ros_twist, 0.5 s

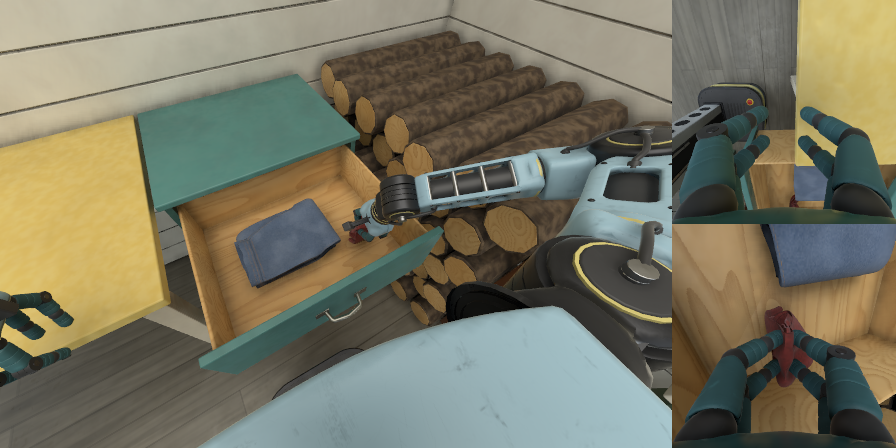R 400 -278 706, 37 -3 -93, 92 -6 38, 3, tips 19 -6 132, 19 13 133, -19 11 131, -19 -10 131. L 362 307 860, 0 0 -100, 100 0 0, 32, tips 18 25 131, 19 -24 131, -19 -24 131, -19 24 131. Base. Head -28 55. Camera 116 -34 1242, 51 -27 -82, -47 -88 0

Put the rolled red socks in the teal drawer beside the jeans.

right_twist: {linear: {x: -0.016, y: 0.000, z: -0.019}, angular: {x: 0.01, y: 0.02, z: 0.00}}
right_gripper: {position: 0.000}
right_thumb: {thumb_x: 0.000, thumb_y: 0.000, thumb_z: 0.000}
right_index: {index_x: 0.000, index_y: 0.000, index_z: 0.000}
right_middle: {middle_x: 0.000, middle_y: 0.000, middle_z: 0.000}
right_ring: {ring_x: 0.000, ring_y: 0.000, ring_z: 0.000}
left_twist: {linear: {x: 0.000, y: 0.000, z: 0.000}, angular: {x: 0.00, y: 0.00, z: 0.00}}
left_gripper: {position: 0.033}
left_thumb: {thumb_x: 0.000, thumb_y: 0.000, thumb_z: 0.000}
left_index: {index_x: 0.000, index_y: 0.000, index_z: 0.000}
left_middle: {middle_x: 0.000, middle_y: 0.000, middle_z: 0.000}
left_ring: {ring_x: 0.000, ring_y: 0.000, ring_z: 0.000}
cmd_vel: {linear: {x: 0.000, y: 0.000}, angular: {z: 0.000}}
head: {pan: 0.00, tilt: 0.00}
